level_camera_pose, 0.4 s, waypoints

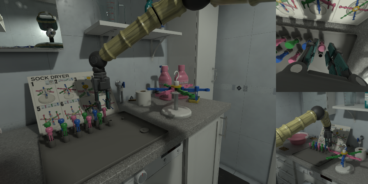R -191 211 671, 0 100 1, 88 0 47, 32. Base. Camera 307, -1 22 98, 100 5 0
R452553418500600501588500547032 B500500500

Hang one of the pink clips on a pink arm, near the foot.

R452554418
